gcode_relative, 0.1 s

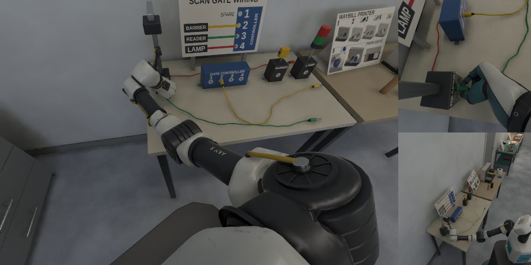R 681 -363 53, 71 -12 -69, -56 -69 -46, 3, tips 10 34 124, 17 57 126, 7 45 63, -10 43 56, -22 42 51. Base. Head -40 52. Camera 77 -52 612, 43 -40 -81, -64 -77 3

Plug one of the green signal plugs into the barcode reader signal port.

G91 G1 X-0.3 Y0.1 Z0.3 A0.0 B0.0 C0.0 S6.7
M100 (thumb) -0.1 -2.3 -0.2
M100 (index) -0.5 2.5 -0.3
